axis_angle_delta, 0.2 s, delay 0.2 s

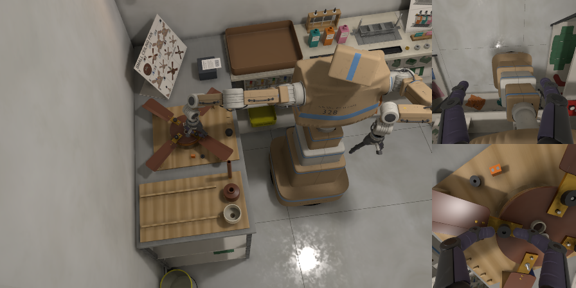R 39 -742 89, 0 0 -100, -51 -86 0, 29, tips 0 -23 130, 0 23 131. L 282 92 152, 0 0 -100, 0 -100 0, 126, tips 0 75 146, 0 -74 147. Base. Camera 970 -629 1754, -46 -1 -89, 11 99 -7

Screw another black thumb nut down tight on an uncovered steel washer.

right position: 0.0 -0.1 -0.2; rotation: -0.02 -0.05 1.00 7.6; gripper: 2.9; thumb: 0.0 0.0 0.0; index: 0.0 0.1 -0.1
left position: 0.0 0.0 0.0
